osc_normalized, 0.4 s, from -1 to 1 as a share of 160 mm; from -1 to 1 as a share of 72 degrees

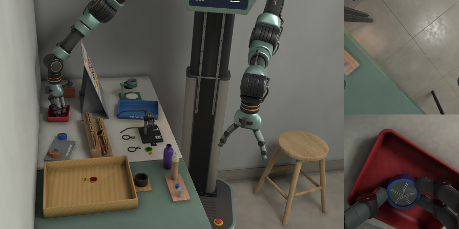R 136 -678 26, 0 0 -100, 72 70 0, 32, tips 0 -25 145, 12 25 146, -12 25 146. L 636 103 236, 0 0 -100, 44 90 0, 126, tips 0 75 145, 12 -74 147, -12 -74 147. Base. Camera 1893 -100 1065, -87 -3 -50, -6 100 6

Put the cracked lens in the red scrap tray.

[0.000, 0.000, -0.003, 0.004, -0.006, 0.000, 0.43, 0.000, -0.057, 0.013, 0.000, 0.055, 0.008, 0.000, 0.050, 0.008, 0.000, 0.000, 0.000, 0.000, 0.000, 0.000, -1.00, 0.000, 0.000, 0.000, 0.000, 0.000, 0.000, 0.000, 0.000, 0.000, 0.000, 0.000, 0.000]
